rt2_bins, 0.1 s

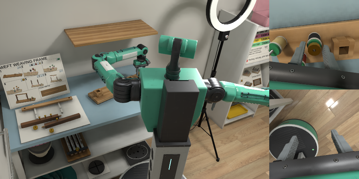R 336 -373 6, 0 0 -100, -16 -99 0, 76. L 657 87 98, 0 0 -100, -33 94 0, 39. Base. Camera -1032 308 1151, 81 -9 -58, -7 -100 5

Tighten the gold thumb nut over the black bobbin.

0 128 128 128 128 128 128 79 128 128 128 128 128 128 163 128 128 128
